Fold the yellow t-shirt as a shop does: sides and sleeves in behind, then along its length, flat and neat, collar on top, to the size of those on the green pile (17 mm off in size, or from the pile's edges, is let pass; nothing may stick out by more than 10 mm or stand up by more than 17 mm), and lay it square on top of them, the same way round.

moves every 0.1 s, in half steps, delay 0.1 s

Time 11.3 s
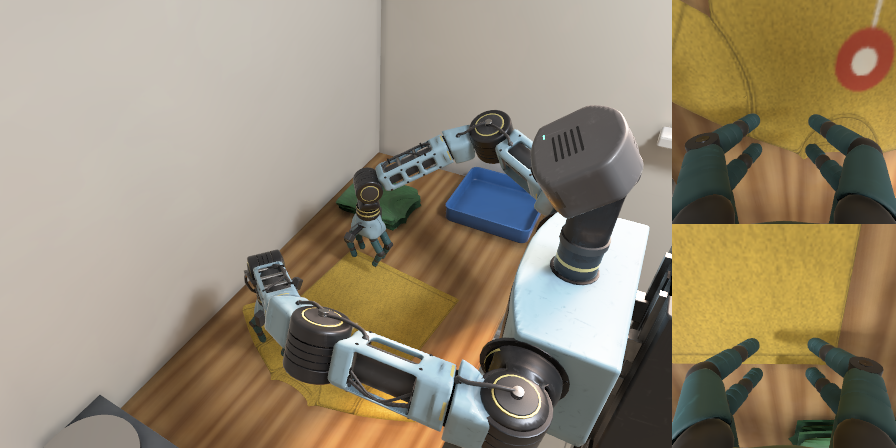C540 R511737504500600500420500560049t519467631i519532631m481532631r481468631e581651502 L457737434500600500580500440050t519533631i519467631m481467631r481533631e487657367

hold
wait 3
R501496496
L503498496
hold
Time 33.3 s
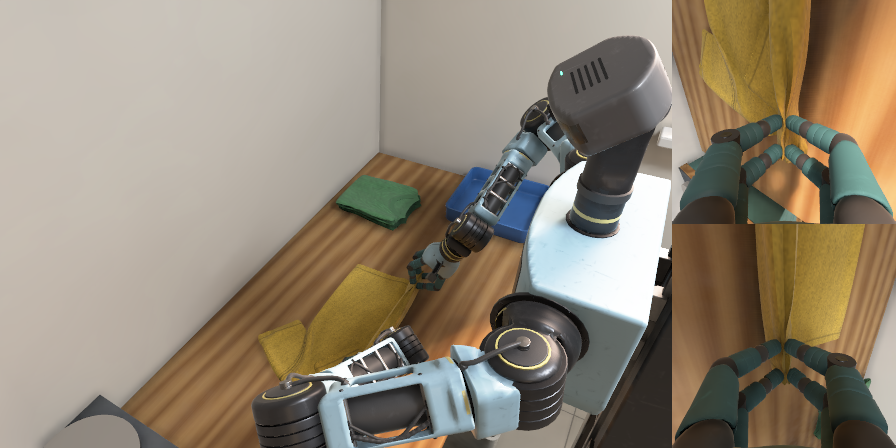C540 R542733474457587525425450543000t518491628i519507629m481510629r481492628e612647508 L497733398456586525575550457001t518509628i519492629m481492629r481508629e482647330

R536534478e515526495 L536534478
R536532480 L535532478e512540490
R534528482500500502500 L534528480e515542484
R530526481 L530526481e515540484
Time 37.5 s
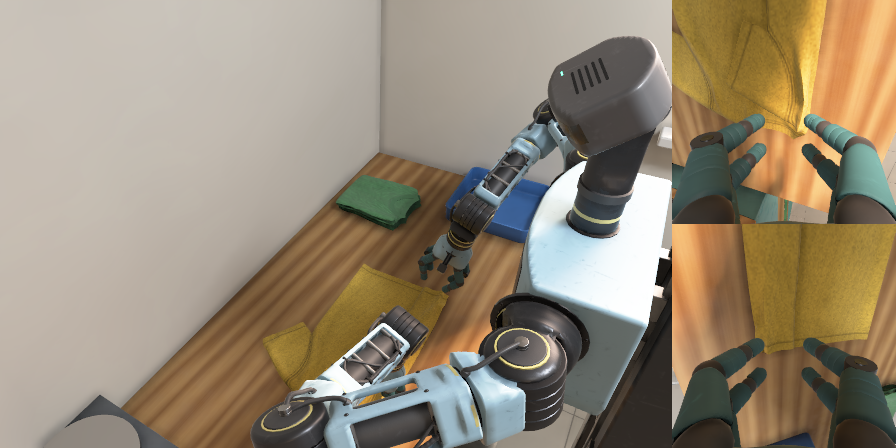C540 R550724469478597513416474548040t518472631i519528631m481528631r481472631e618644508 L506724393478597513583526451040t519528631i519472631m481472631r481528631e484647322

R444442530487500479500 L443442532489500480500
R439444534489500480500 L441444534489500480500
R439446534489500482500 L441448536489500482500e492466523
R441450532491500484500 L443452534491500484500
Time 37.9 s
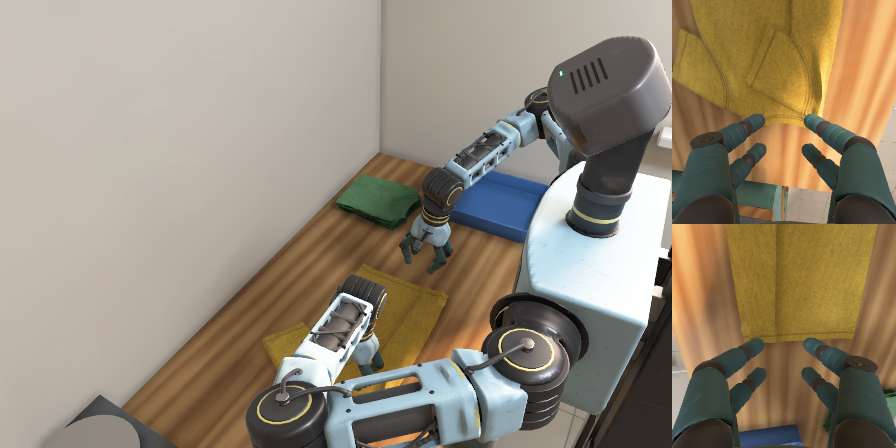C540 R541715475490599506414488550040t518472631i519528631m481528631r481472631e611640508 L496715398490599506586512450040t519528631i519472631m481472631r481528631e483641323

R446456531490500486500 L445456533492500486500
R453462526494500489500 L453462526494500489500
R462470519496500491500 L464470520496500491500
R475480512 L477480512
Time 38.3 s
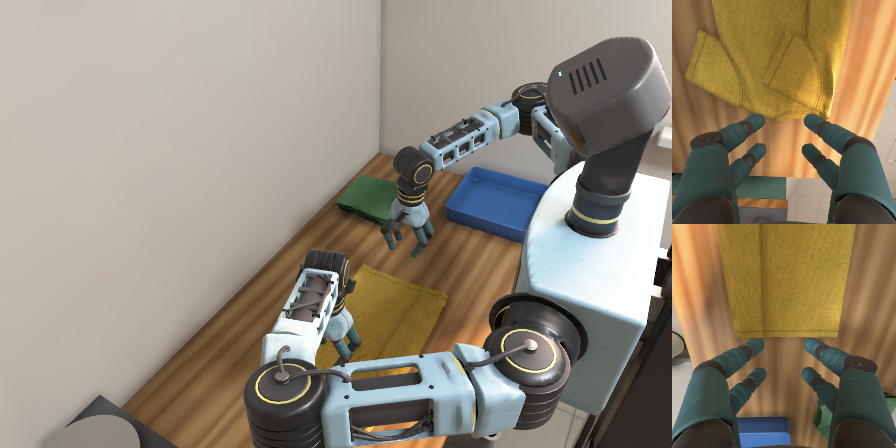C540 R531708480498600501413498550040t518472631i519528631m481528631r481472631e603637508 L487708404498600501586502450040t519528631i519472631m481472631r481528631e482637328

L491490506498500498500
hold
hold
hold
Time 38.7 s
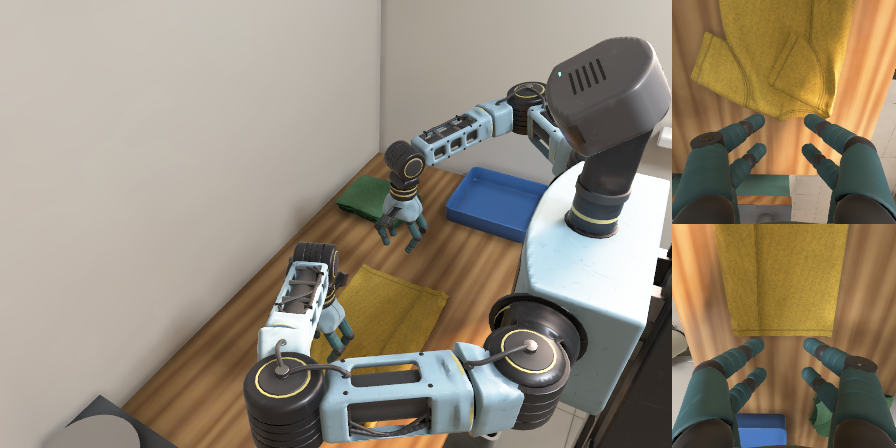C540 R529706481500600500413500550040t518472631i519528631m481528631r481472631e599637508 L485706405500600500586500449040t519528631i519472631m481472631r481528631e481636330

hold
R514512492t500505500i500495500m500495500r500505500e504498501 L512514490t500495500i500505500m500505500r500495500
R527526485e514500503 L524526482
R538538479t500505500i500495500m500495500r500505500 L533538474t500495500i500505500m500505500r500495500
R543542475t500505500i500495500m500495500r500505500 L538544470t500495500i500505500m500505500r500495500
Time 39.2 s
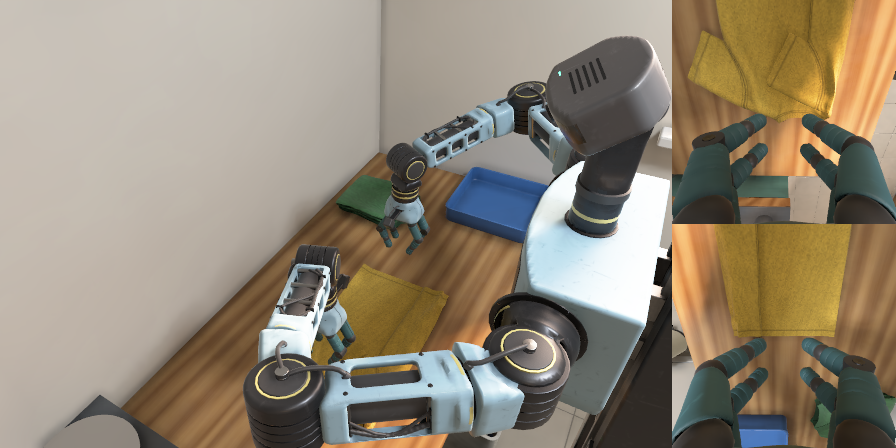C540 R531708480500600500413500550033t518475631i519525631m481525631r481475631e600637508 L486708404500600500586500450033t519525631i519475631m481475631r481525631e481637329

R545546474t500505500i500495500m500495500r500505500 L540548471t500495500i500505500m500505500r500495500
R545548474t500505500i500495500m500495500r500505500 L540550471t500495500i500505500m500505500r500495500
R545550474t500505500i500495500m500495500r500505500 L540550471t500495500i500505500m500505500r500495500
R545550476t500505500i500495500m500495500r500505500 L540550473t500495500i500505500m500505500r500495500
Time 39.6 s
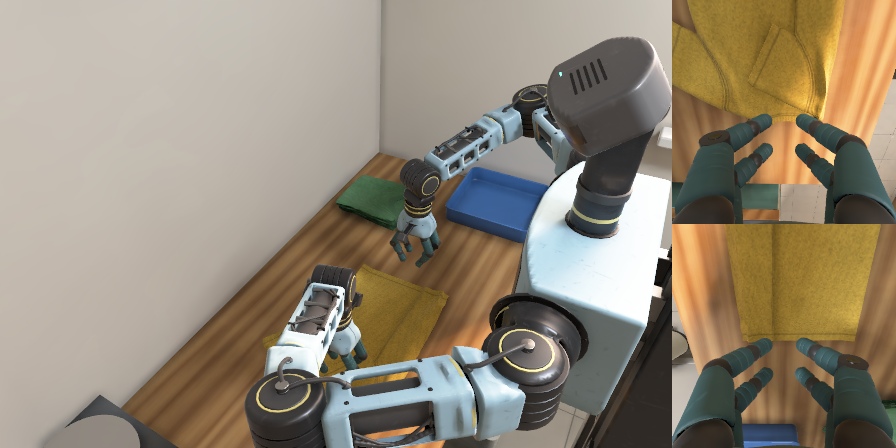C540 R538716476500600501413500550022t518481631i519520631m481520631r481480631e604639508 L493716399500600500586500450022t519519631i519481631m481480631r481520631e482640326

R541550477t500505500i500495500m500495500r500505500 L537550474t500495500i500505500m500505500r500495500
R539550477498500500500t500505500i500495500m500495500r500505500 L535548476t500495500i500505500m500505500r500495500e503516496
R534548480t500505500i500495500m500495500r500505500 L533546477500498500500t500495500i500505500m500505500r500495500
R532546481t500501499i500498499m500498499r500502499 L528544481i500504500m500505500r500495500
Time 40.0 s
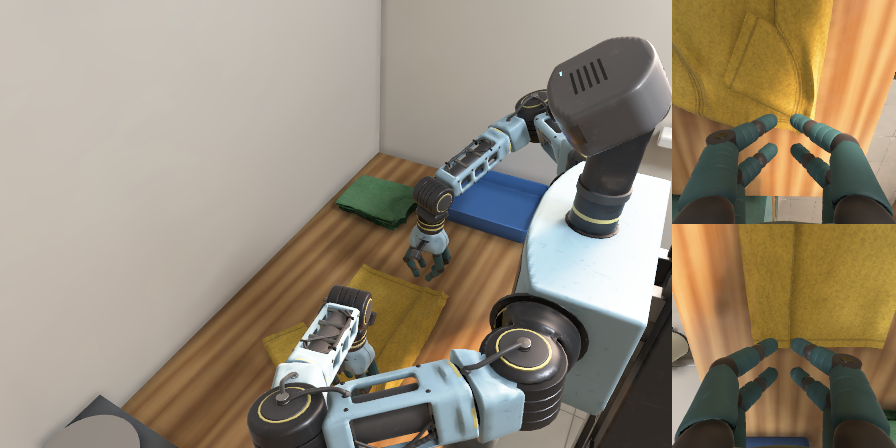C540 R545724473500600500413500550011t518487631i519514631m481514631r481486631e607642508 L499725395500600500586500450011t519513631i519486631m481486631r481515631e483644325

R525544484t500508497i500487495m500487495r500513495 L523542484t500492497i500511495m500512495r500488495
R521542487500502500500t500501500i500499500m500499500r500501500 L519540487t500499500i500502500m500502500r500498500
R516540491t500508497i500488495m500488495r500511495 L516536491
R514536492t500514493i500480489m500480489r500520489 L512532492
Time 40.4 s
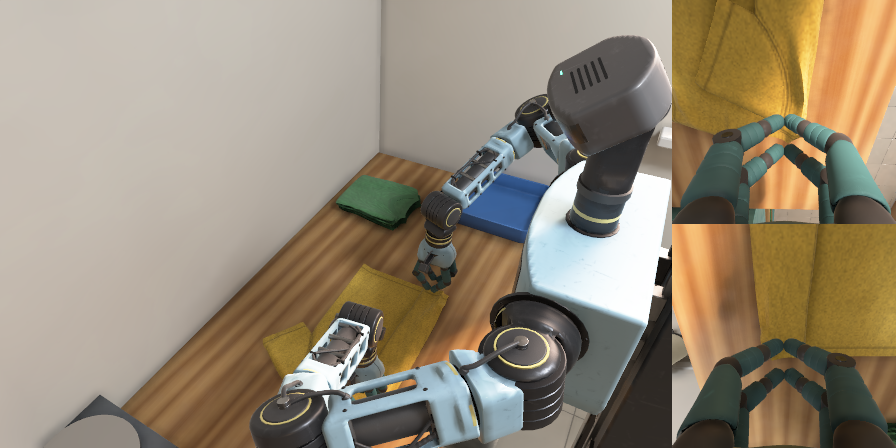C540 R549732470500600500413500550000t518493630i519507629m481507629r481493629e608645508 L503732392500600500587500450000t519507630i519493629m481493629r481507629e483647325

R509532494t500498501i500502502m500502502r500498502 L512530492
R509528494 L512526492
R509524494t500496502i500505502m500505502r500496502 L512524492
R512520492i500503501m500503501 L514520492
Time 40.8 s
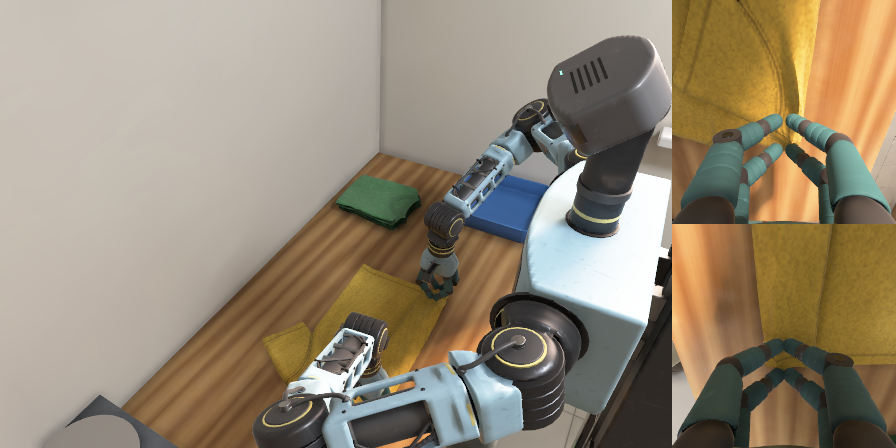C540 R551738469500600500414500551000t518492630i519507630m481507630r481492630e607648508 L505738391500600500587500450002t519509631i519491631m481491631r481509631e484650325

R511516494i500501500m500501500r500499500 L514518492
R509514494 L514516492
R509510494 L514514492
R507508495 L512512492
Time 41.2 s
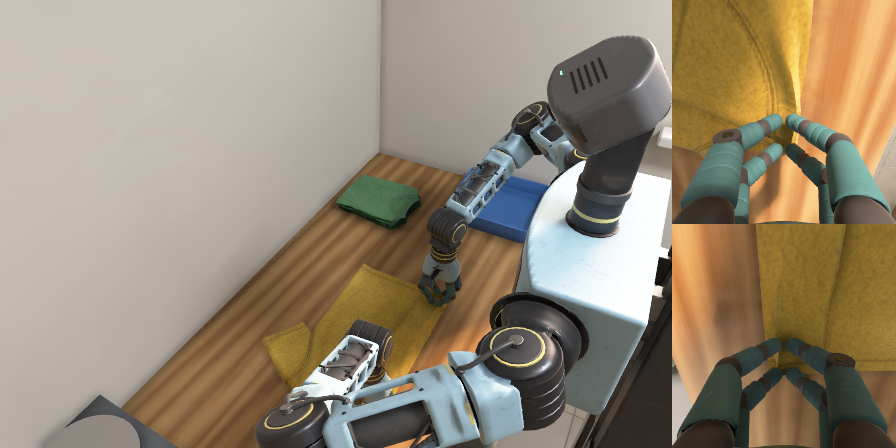C540 R553742468500600500414500551003t518490631i519510631m481510631r481490631e607649507 L507741390500600500587500450002t519509631i519491631m481491631r481509631e484652325

R505504497 L509508494
hold
R502500498
hold
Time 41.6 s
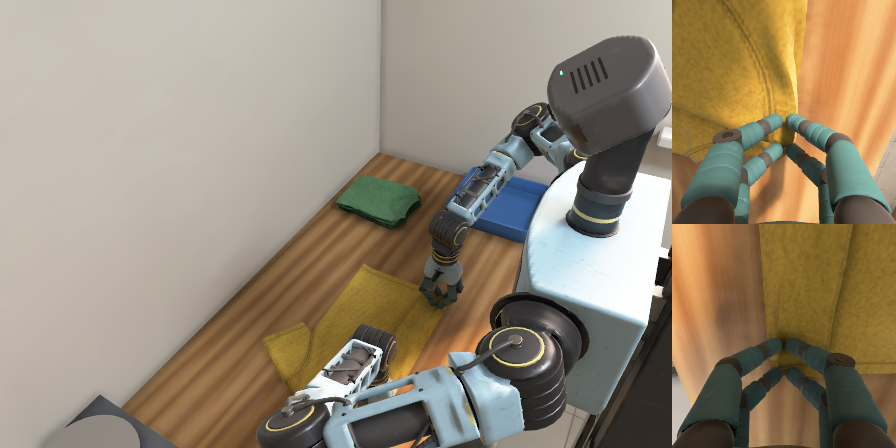C540 R553743468500600500414500551003t518490631i519510631m481510631r481490631e607650507 L508743389500600500587500450002t519509631i519491631m481491631r481509631e484653325

hold
R502500498
R502502498 L500502498
R502504498 L502504498
R500504498 L502506498
R500504498
R500506498 L500504500
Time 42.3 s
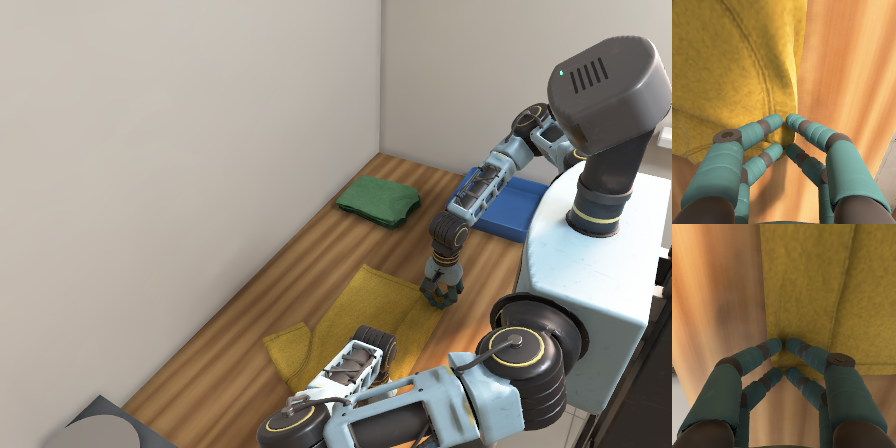C540 R554743468500600500414500551003t518490631i519510631m481510631r481490631e607650507 L508743389500600500587500450002t519509631i519491631m481491631r481509631e484654325

hold
R502506498 L500504498
hold
Lt499501500
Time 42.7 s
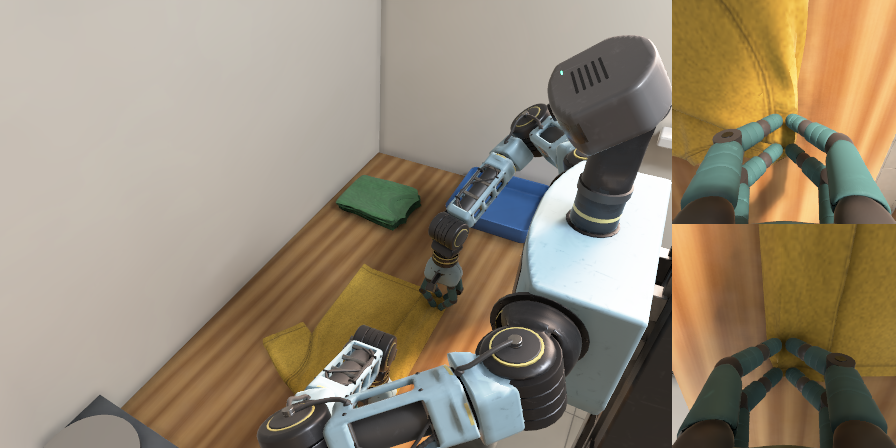C540 R553744468500600500414500551003t518490631i519509631m481509631r481491631e606650507 L508744389500600500587500450002t519509631i519491631m481491631r481509631e484654326

hold
Rr500500501
L500504498
Rm500501501 Lt500501501
Li500499501
Rr500499500 Lt500501501r500501501
hold
Lm500499500
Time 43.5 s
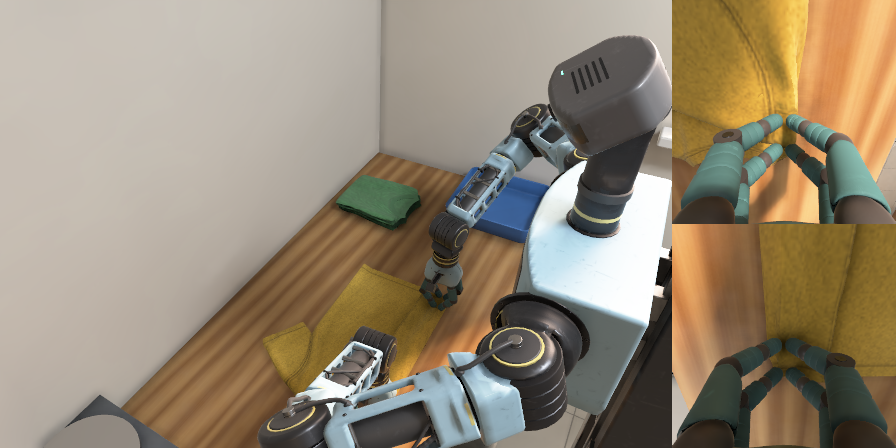C540 R554744468500600500414500551003t518490631i519509631m481509631r481491631e606650507 L508744389500600500587500450003t519510631i519491631m481491631r481510632e484654326

Lt501501500
Ri500501501
R502502500 L500500498
R502492500 L500490500i500498500
R500480498 L500478500
R500468500500498500500 L500464500r500500499
R498458500t500494500i500505500m500506500r500494500 L502456502500502500500t500506500i500494500m500494500r500506499
R498454502t500487500i500513500m500513500r500486500 L499454504t500513500i500487500m500487500r500513499
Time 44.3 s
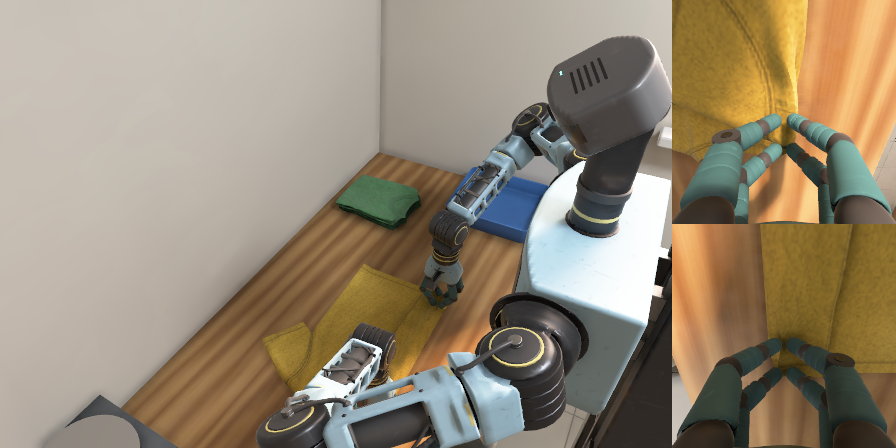C540 R553741468500600500414500550004t518490631i519510632m481510632r481490631e607649507 L508741389500600500587500450005t519510631i519489631m481490631r481510632e484653325

R496452499 L497452506r500512500
R489452502t500492500r500491500 L492452511i500492500m500491500
R483452505i500504499 L489452516
R474454509 L483454525
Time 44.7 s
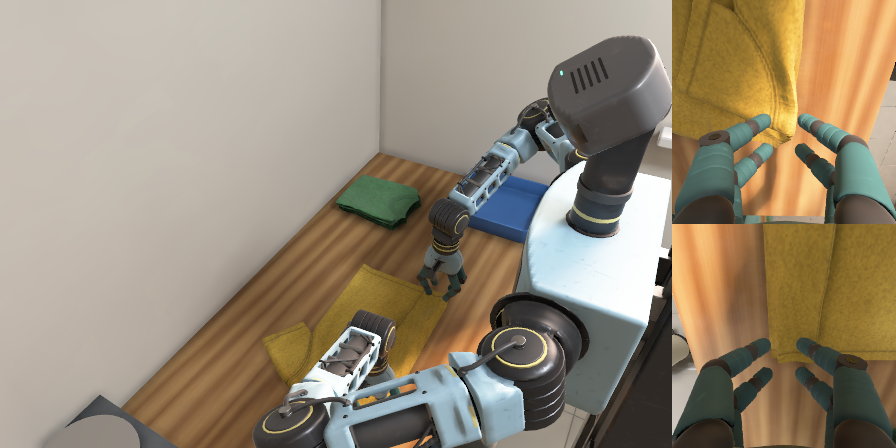C540 R552733468500600500413500550027t518478631i519522632m481522632r481478631e610647508 L507733390500600500586500450028t519522631i519478631m481479631r481521631e484649324

R468454510 L480456531r500501500
R463458514 L475458536
R457460514 L472460540e492480531
R457466514 L472466542e492480533
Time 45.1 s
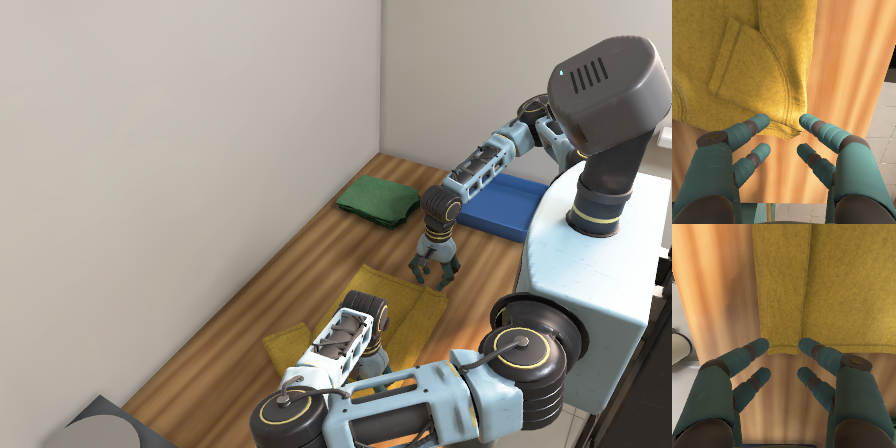C540 R547726470500600500413500550030t518477631i519523631m481523632r481477631e608644508 L504725395500600500586500450030t519523631i519477631m481477631r481523631e483646326

R455470514e469486501 L472470542
R459476513 L475476538
R463478512 L475480534
R477486506 L484488521
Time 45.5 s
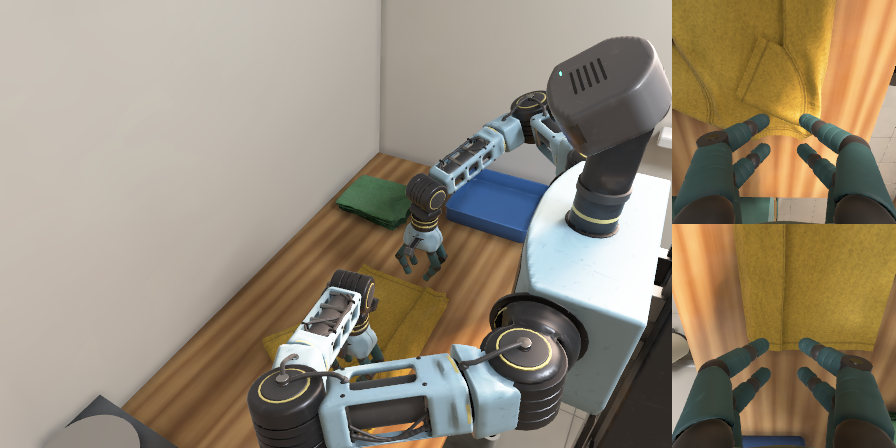C540 R540721473500600500413500550030t518477631i519523631m481523632r481477631e603642508 L499720403500600500586500450030t519523631i519477631m481477631r481523631e482643331

hold
hold
hold
B501500500
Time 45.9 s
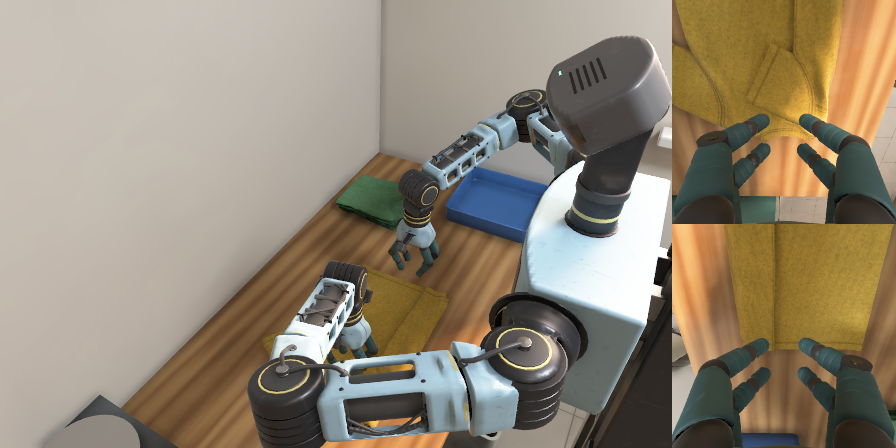C540 R536719474500600500413500550030t518477631i519523631m481523632r481477631e601642508 L497719406500600500586500450030t519523631i519477631m481477631r481523631e481643334

B508500500
R500500500 B520500500
B532500500
B536500500
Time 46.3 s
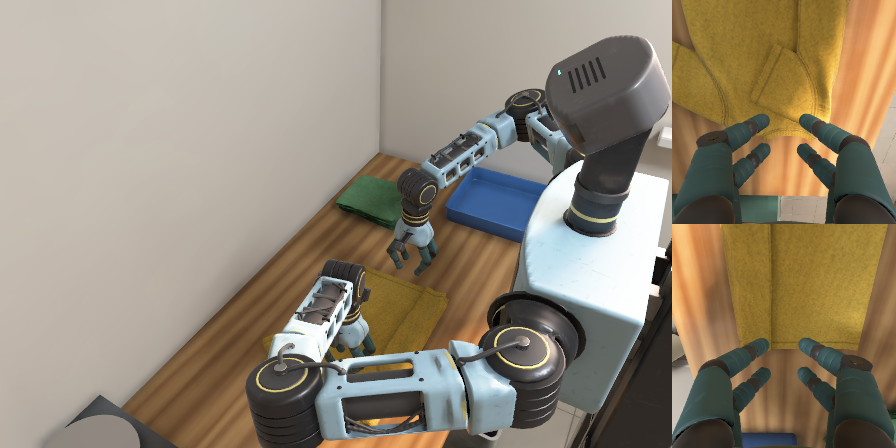C540 R534718475500600500413500550030t518477631i519523631m481523632r481477631e598642510 L495718407500600500586500450030t519523631i519477631m481477631r481523631e478643336

B533500500
L502498498 B522500500
hold
hold
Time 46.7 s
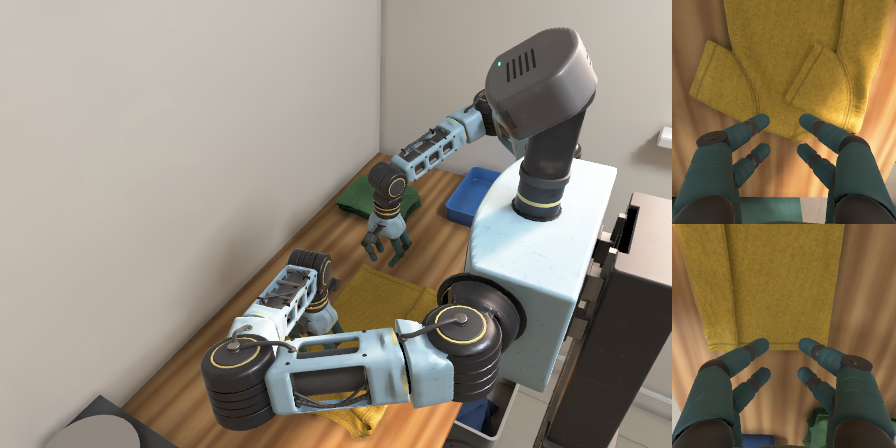C540 R520720483501600499413501550030t518477631i519523631m481523632r481477631e586642517 L480720415501600500586499450030t519523631i519477631m481477631r481523631e466643342

hold
hold
hold
hold
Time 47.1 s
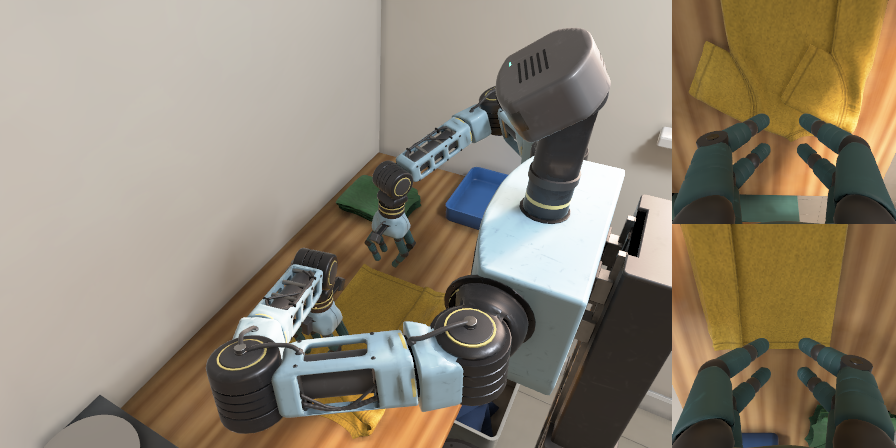C540 R523718482500600500413500550030t518477631i519523631m481523632r481477631e587642517 L483718414500600500586500450030t519523631i519477631m481477631r481523631e467643342

hold
hold
hold
hold
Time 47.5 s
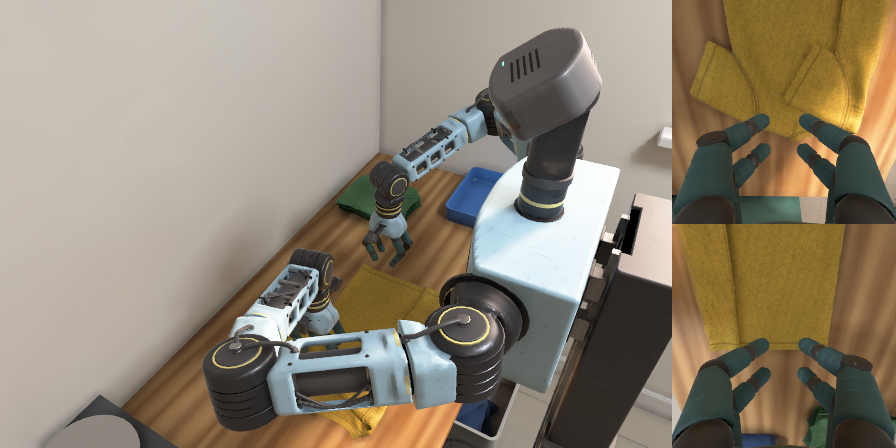C540 R521719482500600500413500550030t518477631i519523631m481523632r481477631e586642517 L482719414500600500586500450030t519523631i519477631m481477631r481523631e466643342

hold
hold
hold
R498502502t500501500i500499500m500499499r500501500 L495502505500504500500t500499500i500501500m500501500r500499500
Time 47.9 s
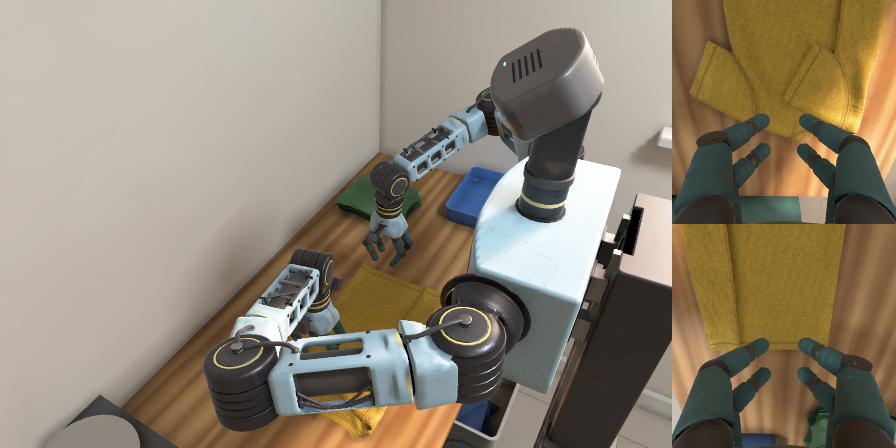C540 R521719482500600500413500550030t518477631i519523631m481523632r481477631e586642517 L482719414500600500586500450030t519523631i519477631m481477631r481523631e466643342

R493508505 L487508516500508500500
R484514509 L477514528500514500500
R479518514 L469518537500520500500
R474520518 L462522544500524500500
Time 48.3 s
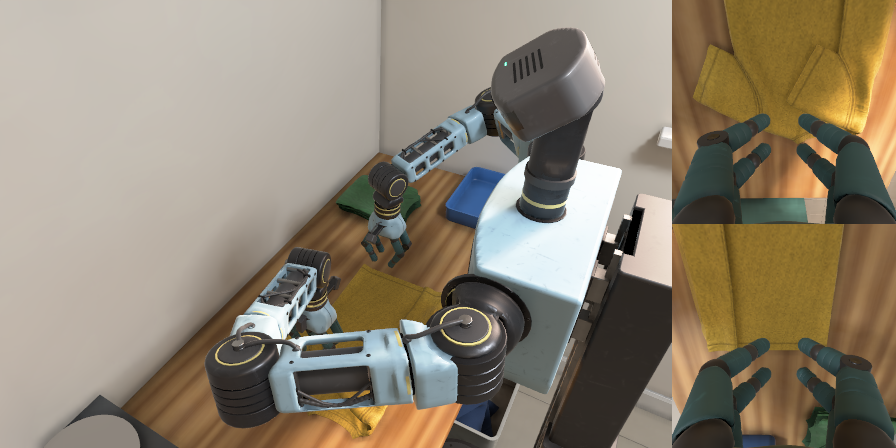C540 R520720483500600500413500550028t518478631i519522631m481522631r481477631e585642516 L480720417500600500584500446028t519522631i519478631m481478631r481522631e466644345

R474524520 L458524549502526500500
R472526521 L456526553502528500500
R469528523 L451528556502530502500
R467528525 L449530558502532502500
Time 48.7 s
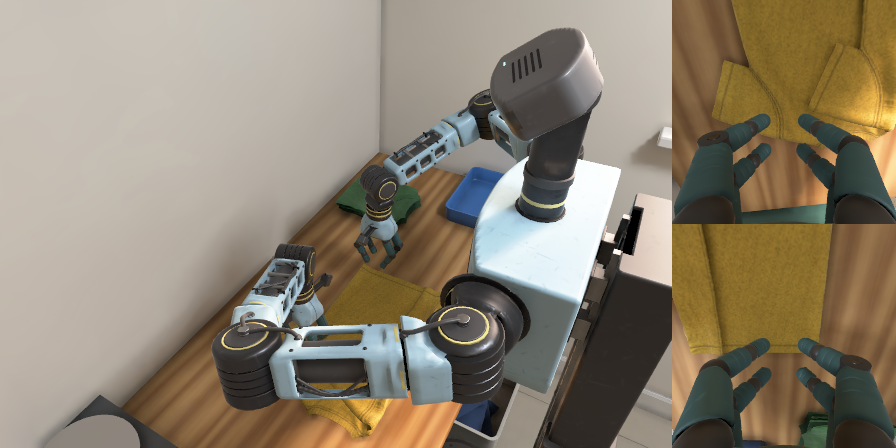C540 R516724487500600500413501550028t518478631i519522631m481522631r481478631e582644516 L473724425501600499576499434028t519522631i519478631m481478631r481522631e467646352

R467528525 L448530560502532502500
R467528523 L451528558502530502500e518516566
R470526521 L453526555502530502500e522518569
R472524519 L458524549502526500500e525518564
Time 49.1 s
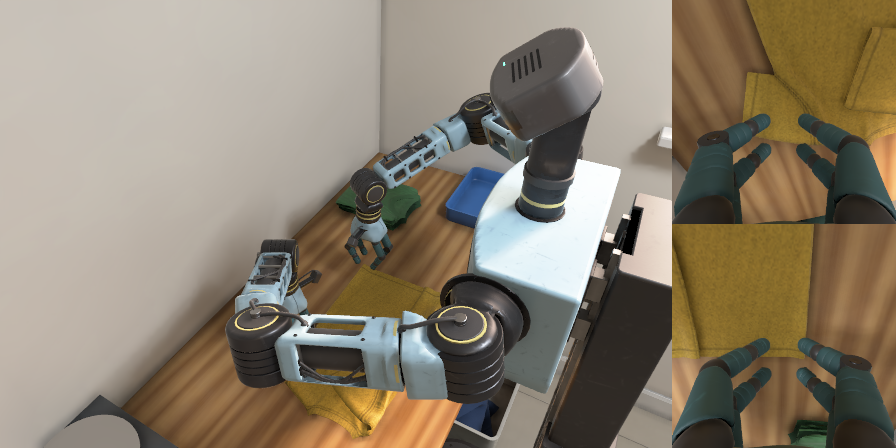C540 R510729491501600500413501550028t518478631i519522631m481522631r481478631e577646514 L464729435500600499562499422028t519522631i519478631m481478631r481522631e469649363

R477522516 L462522544502524500500e527520562
R479518513 L469518537502520502500
R484512509 L475514528502516502500
R491506504 L485508518502510502500
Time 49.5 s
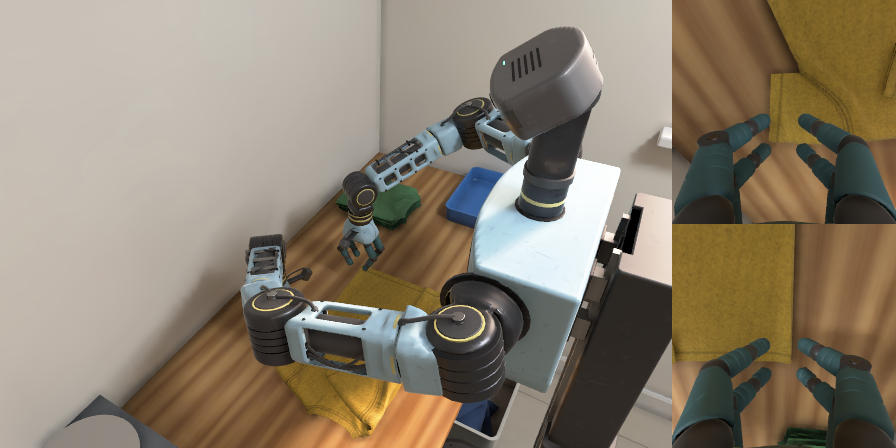C540 R505734494500600500413501550028t518478631i519522631m481522631r481478631e573648513 L457734443501600499550499413028t519522631i519478631m481478631r481522631e474652373

R496502501
hold
hold
hold
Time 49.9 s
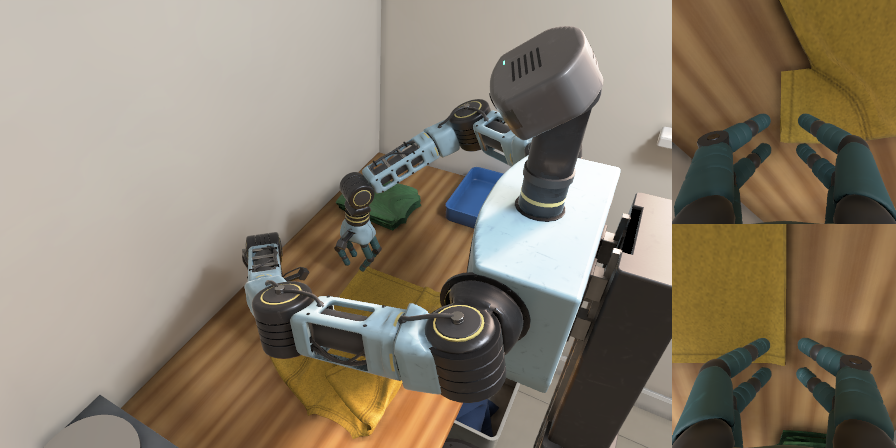C540 R504735495500600500413500550028t518478631i519522631m481522631r481478631e572649512 L455735446500600500546500411028t519522631i519478631m481478631r481522631e475653376

R502504498 L500504498
R503510496 L500508498
R503516496 L500516498500502500500
R503520496 L500518498
R503522496 L500522498
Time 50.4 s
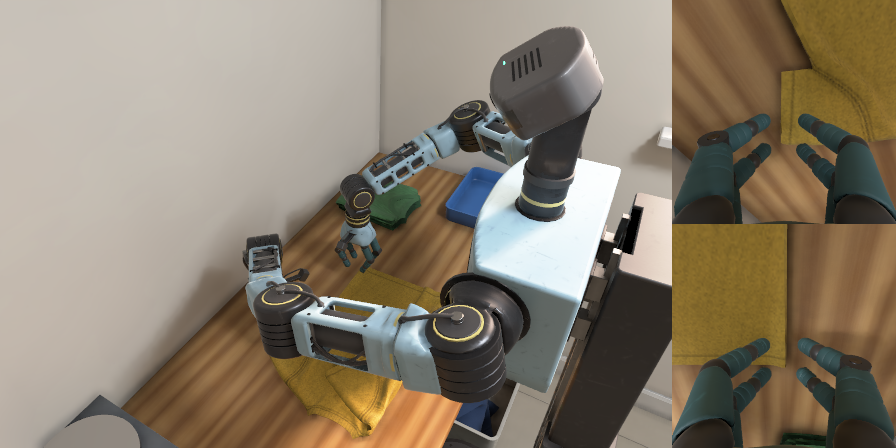C540 R504736495500600500413500550028t518478631i519522631m481522631r481478631e572649512 L455736446500600500546500411028t519522631i519478631m481478631r481522631e476654377

R503524494 L500522498500502500500
R503524494 L500524498
R503522494 L500522498
R503518496 L500520498502502500500
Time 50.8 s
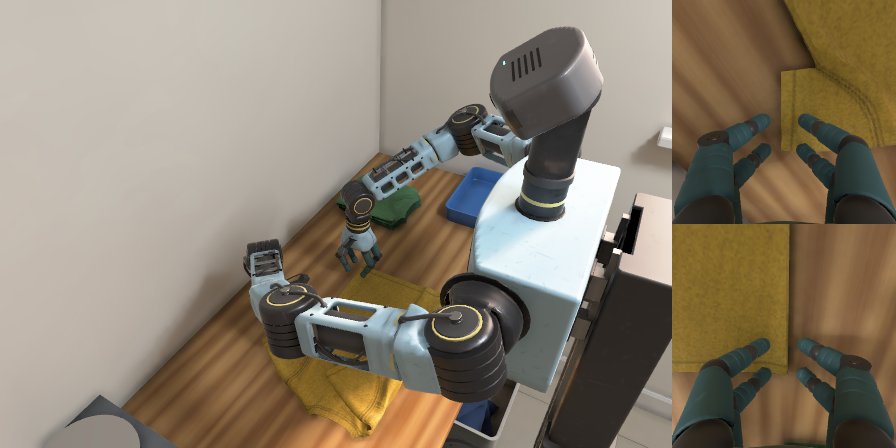C540 R504740495500600500413500550028t518478631i519522631m481522631r481478631e571651511 L455740446500600500545500411028t519522631i519478631m481478631r481522631e478657378

R503516496 L500516498
R503510496 L502510498
hold
hold
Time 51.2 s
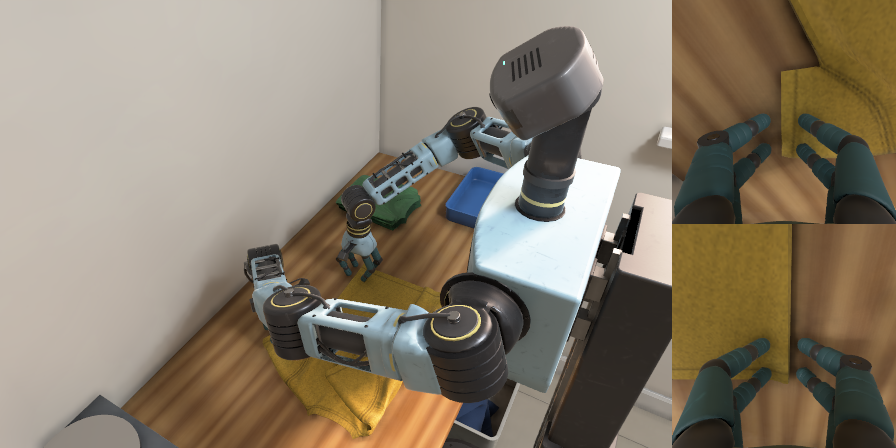C540 R504744495500600500413500550028t518478631i519522631m481522631r481478631e570653511 L455744446500600500544500410028t519522631i519478631m481478631r481522631e479659379

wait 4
R500496498 L501496496
hold
hold
hold
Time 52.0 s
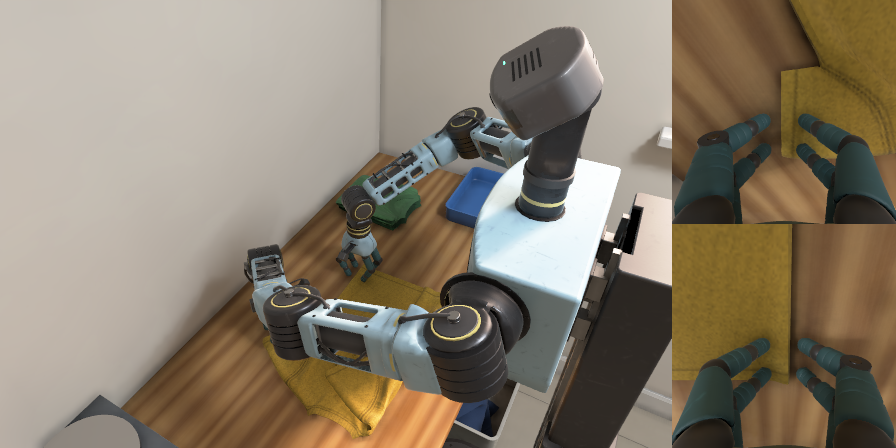C540 R504743494500600500413500550028t518478631i519522631m481522631r481478631e570653511 L454743446500600500544500410028t519522631i519478631m481478631r481522631e479659379

R500500498
L502500498
R500502498 L502502498
R500504498 L503504496
R500504498 L503506496
R501504496
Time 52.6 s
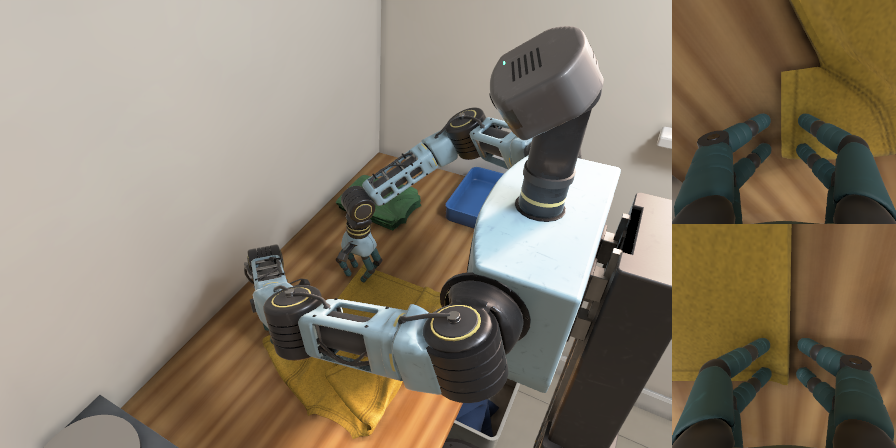C540 R504744495500600500413500550028t518478631i519522631m481522631r481478631e570653511 L455744446500600500544500410028t519522631i519478631m481478631r481522631e479659379

R503504496 L500504498
R503504496 L500504498
R502506498
R500504498 Lt499500500
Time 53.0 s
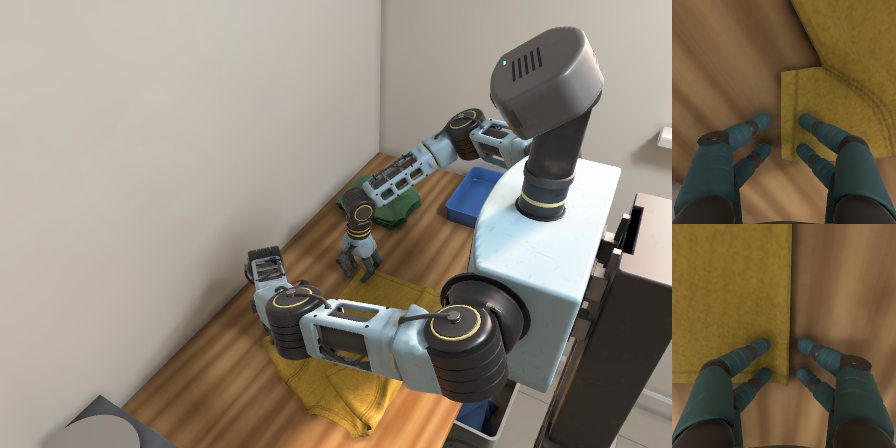C540 R504745494500600500413500550028t518478631i519522631m481522631r481478631e570653510 L455745446500600500544500410028t519522631i519478631m481478631r481522631e480659380

hold
Rt500499500
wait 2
Rt500503499i500494499m500495499r500506499 L501504496t500496499i500507498m500506498r500494498
R503502496t500512496i500482494m500483494r500518494 L503504494t500489496i500518494m500517494r500483494
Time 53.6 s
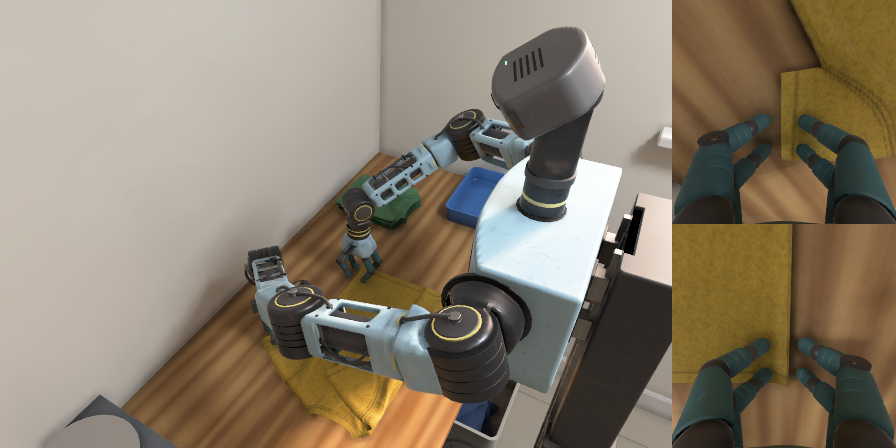C540 R504745494500600500413500550027t518479631i519522631m481522631r481478631e570654510 L455745446500600500544500410028t518522631i519478631m481478631r481522631e480659380

R505502497t500521491i500469485m500469486r500532485 L503502492t500479492i500531485m500531486r500469486
R505502497t500529485i500460473m500460474r500541473 L503502492t500472485i500539473m500539474r500460474
R507500495t500523488i500469478m500469478r500532477 L503500492t500477487i500531477m500532477
R507500493t500518491i500475484m500473483r500527482 L505500493t500484492i500521487m500526484r500474484
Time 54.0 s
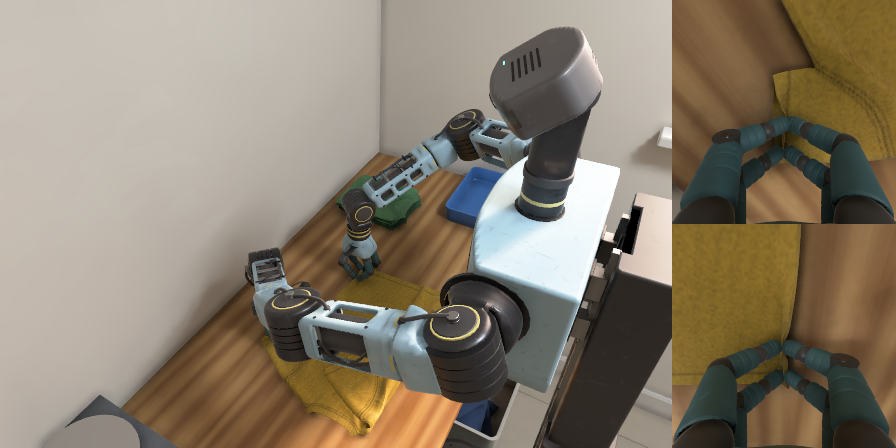C540 R505745494500600500413500550000t519491626i519506626m481508626r481493627e570654510 L455745446500600500544500410000t518508626i519498623m481493626r481507626e479660379

R507502495t500521489i500470479m500469478r500531477 L505502493t501481490i500524484m500529480r500471480
R507502495t500522488i500470478m500468477r500532476 L503504492i500524483m500530479r500470479
Rt500523487i500468476m500467476r500533475 L503504492t500479488i500527480m500532476r500467476
R507502495t500523486m500467475r500534474 L503504492t500478487i500528478m500533475r500467475
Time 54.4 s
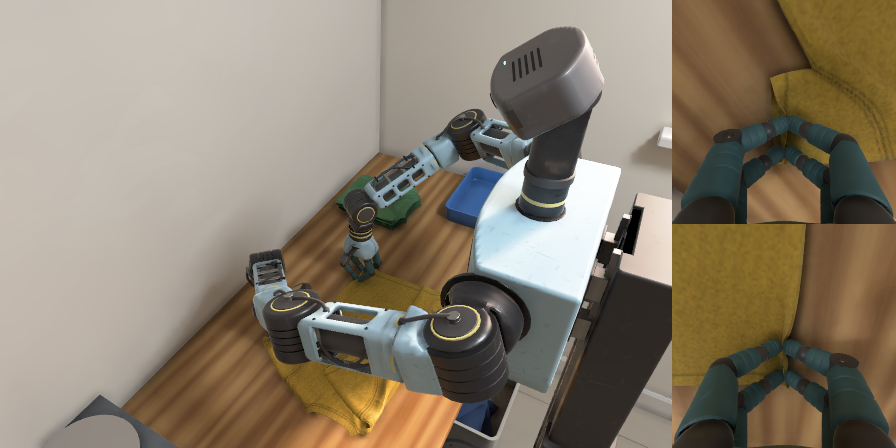C540 R506745494500600500413500550000t519491627i519506626m481508627r481493627e571654511 L455746445500600501544501410000t519508627i519498625m481493627r481507627e479660378

R507504495i500467475 L504504491r500467474
R507504495m500466475 Lm500534474r500467474
R507504495 L504504491
hold
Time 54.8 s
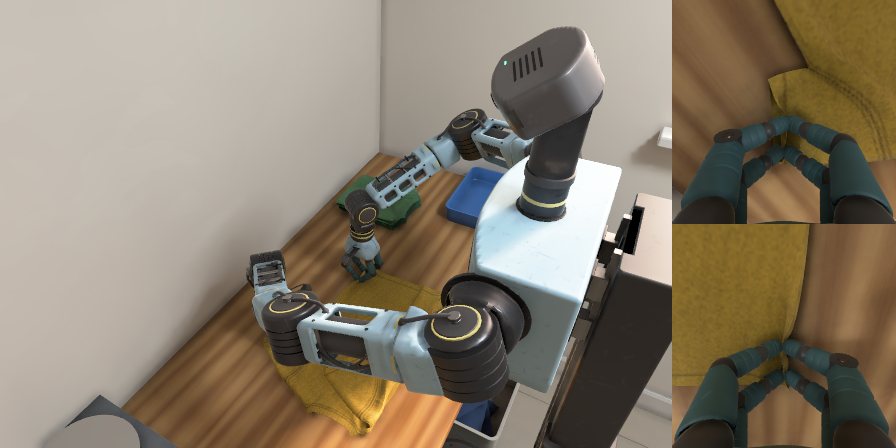C540 R506746493500600500413500550000t519491627i519506627m481507627r481493627e571654511 L456746444500600501544501410000t519507627i519498625m481493627r481506627e478659377

R505504497m500466474 L503504492
R505504497t500524486
Lt500478486i500529477
Rr500535473
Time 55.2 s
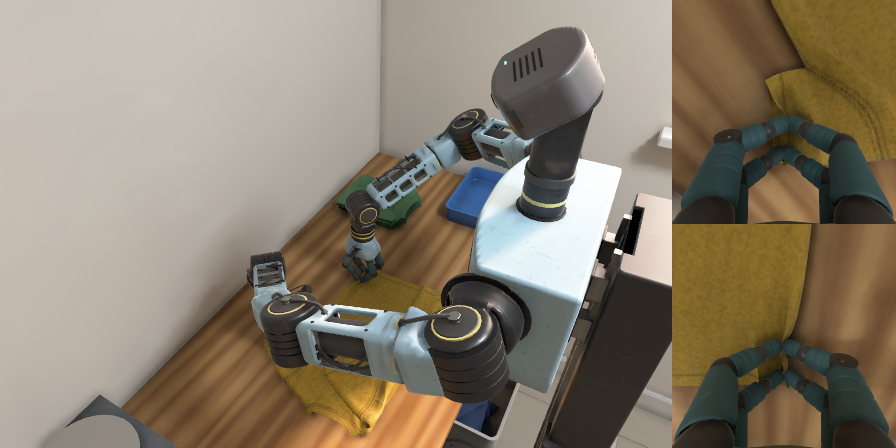C540 R507746493500600500413500550000t519491627i519506627m481507627r481493627e572654511 L456746444500600501544501410000t519507627i519498625m481495627r481505626e478659376

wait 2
R502500498 L503496494
R505496497 L505490495
R505492497 L507480493
R505488497t500524485 L507472493
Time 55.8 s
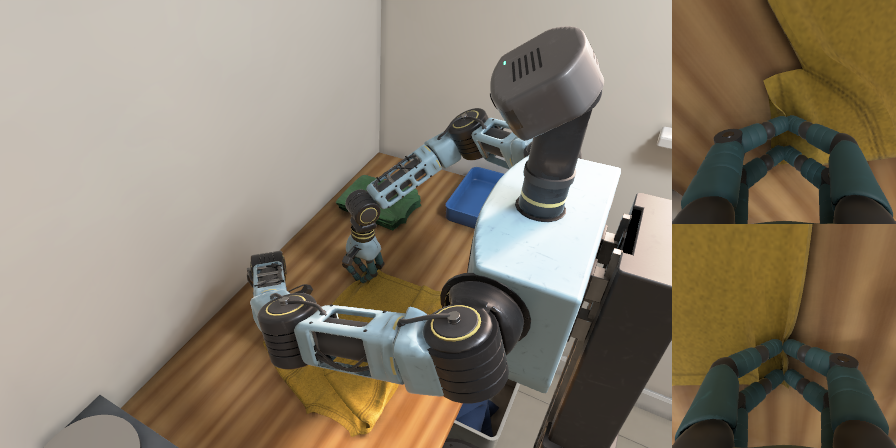C540 R507745493500600500413500550000t519492628i519507627m481507627r481493628e572654511 L456745443500600500544500410000t519507627i519498625m481495627r481505626e477659376

R505484497i500466474 L509468494
R505482495r500535472 L509468494
R505484497 L509468494t500504504i500493506m500496504r500505504
R503488496 L505476495
